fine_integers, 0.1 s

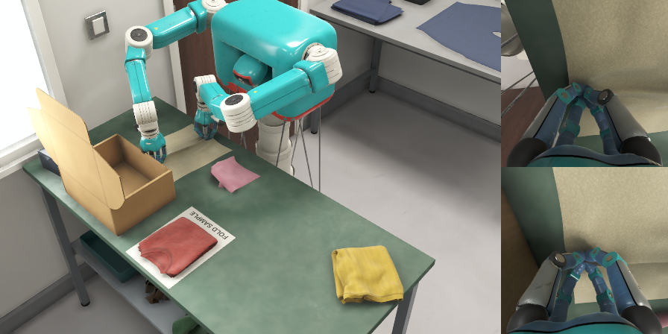R 492 -71 14, -6 -1 -100, -69 72 4, 0, tips 0 -8 123, 9 0 123, 0 6 123, -6 0 122. L 279 -63 16, 6 -1 -100, 72 69 3, 0, tips 0 3 124, 6 0 125, 0 -3 127, -7 0 118. Base. Camera 1237 1292 1257, -50 -58 -64, -74 67 -3
49226,-7096,1431,11543,-28612,-263,0,0,-753,12337,864,0,12314,0,580,12327,-565,0,12174,27860,-6266,1629,12087,28352,173,0,0,289,12387,609,0,12508,0,-344,12681,-689,0,11841,0,0,0

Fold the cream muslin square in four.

49316,-7064,1214,11558,-28578,-235,0,0,2538,9427,-3162,0,8024,0,-3420,7827,3124,0,8110,27983,-6160,1231,12076,28368,227,0,0,-3093,9237,-3665,0,7554,0,4615,7373,2279,0,8956,1,2,-6
